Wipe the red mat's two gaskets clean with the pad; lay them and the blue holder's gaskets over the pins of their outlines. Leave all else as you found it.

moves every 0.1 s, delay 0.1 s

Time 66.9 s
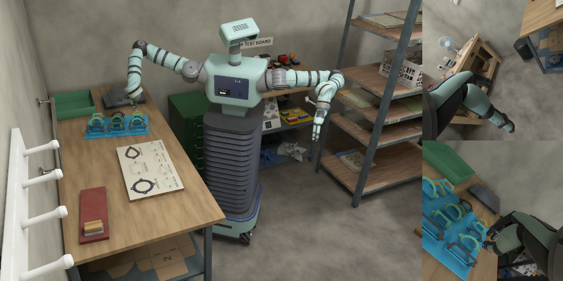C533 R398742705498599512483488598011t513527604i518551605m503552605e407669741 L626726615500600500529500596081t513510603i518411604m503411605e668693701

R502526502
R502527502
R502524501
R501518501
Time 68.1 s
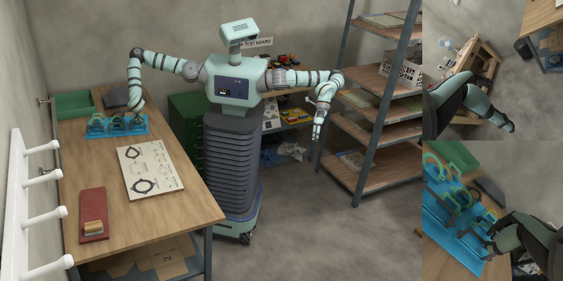C533 R399761706498599512483488598011t513527604i518551605m503551605e404677735 L626726615500600500529500596081t513510603i518411604m503411605e668693701

R500502501t500506500i500496500m500495500
Rt500506500i500493500m500494500
Rt500505500i500494500
Rt500503499m500499499
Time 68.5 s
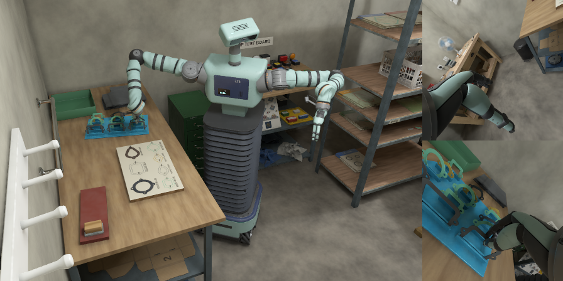C533 R398763706498599512483488598000t513533605i518546606m503545606e403678734 L626726615500600500529500596081t513510603i518411604m503411605e668693701

R500498501t500507497i500497498m500498498
R500494501t501512495i499495496m500496497
R500489501t501515494i499493496
R500483501m501495498
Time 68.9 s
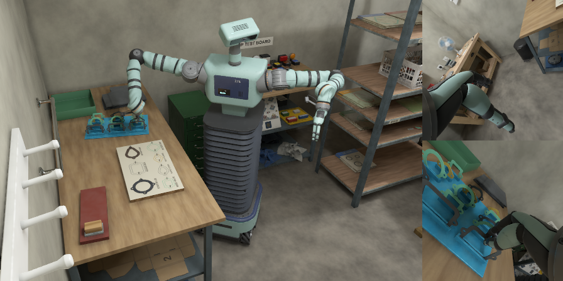C533 R398761706498599512483488598000t513535604i517545605m503545605e404677735 L626726615500600500529500596081t513510603i518411604m503411605e668693701

R500477500i500492497m501494497
R501469500t501512495
R501465501
R501477501
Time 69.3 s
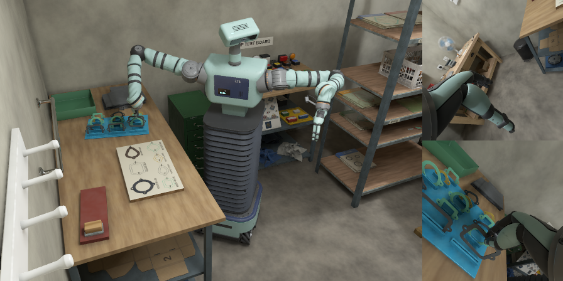C533 R398750705498599512483488598000t513535604i518545605m504544605e406671739 L626726615500600500529500596081t513510603i518411604m503411605e668693701

hold
hold
R499499501
hold
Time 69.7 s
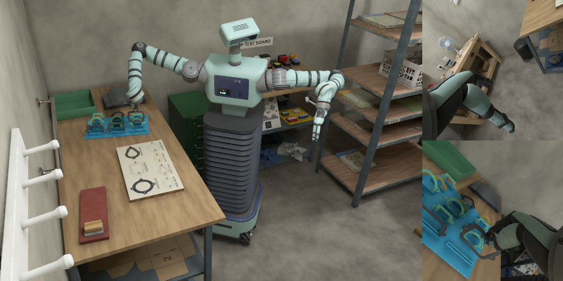C533 R398747705498599512483488598000t513535604i518545605m504544605e406670740 L626726615500600500529500596081t513510603i518411604m503411605e668693701

R501499500
R504500490497503502500
R506501479494508504500
R508502472492511504500
